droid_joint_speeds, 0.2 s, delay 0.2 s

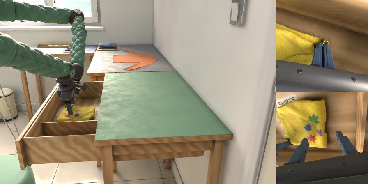R joints 90 53 -120 120 82 -48 66, 612 -184 747, 0 31 -95, 1 -95 -31, 66. L joints 85 32 -124 113 90 -49 -100, 543 44 659, -26 -20 -94, -9 98 -18, 2. Torso joints 642. Base. Camera 856 -1258 1220, 7 93 -35, 100 -7 0

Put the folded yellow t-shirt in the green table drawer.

[0.00, 0.00, 0.00, 0.00, 0.00, 0.00, 0.00, 0.40, -0.03, 0.02, 0.02, 0.00, 0.08, -0.01, 0.03, 1.00, -0.002, 0.000, 0.000, 0.00]
